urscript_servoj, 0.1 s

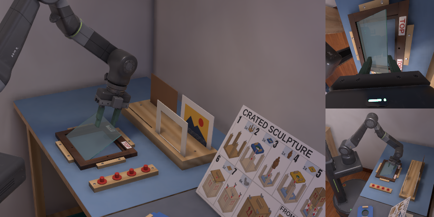R joints 30 48 82 4 67 -81, 433 -274 86, -24 21 -95, 72 -62 -31, 46. Torso joints 472. Base. Camera -983 -976 905, 85 30 -43, 34 -94 3
servoj([0.5209, 0.8461, 1.4346, 0.0641, 1.1745, -1.4101])
rq_move(148)
set_torso([0.472])
set_base([0.000, 0.000, 0.0000])

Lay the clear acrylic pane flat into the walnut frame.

servoj([0.5239, 0.9076, 1.4110, 0.0642, 1.1333, -1.4150])
set_base([0.000, 0.000, 0.0001])
